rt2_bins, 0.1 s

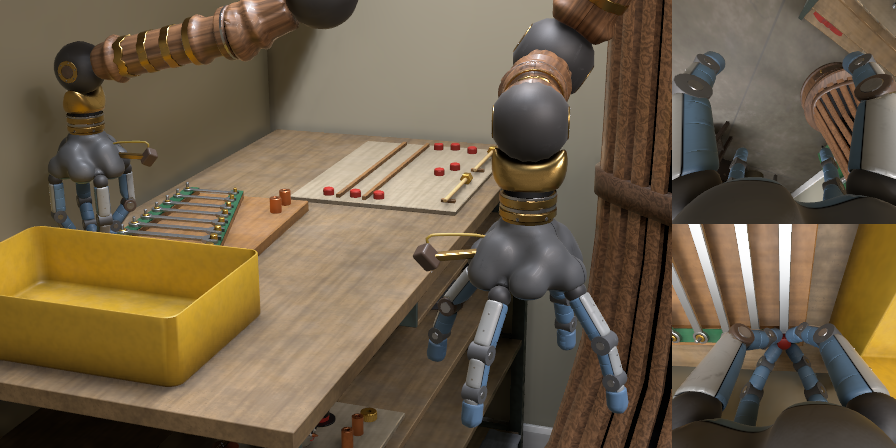R 725 -504 59, 0 0 -100, 100 1 0, 15, tips 0 -17 178, 18 -1 178, 0 18 178, -17 -1 178. L 475 330 105, 0 0 -100, 44 -90 0, 195, tips 0 110 179, 110 0 179, 0 -110 179, -110 0 179. Base. Camera 1157 1236 653, -43 -85 -32, -89 46 -2

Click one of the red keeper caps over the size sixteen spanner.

0 129 128 133 128 128 128 255 128 128 128 128 128 128 128 128 128 128 128 128 128 128 128 128 128 128 0 128 128 128 128 128 128 128 128 128 128 128 128 128 128 128
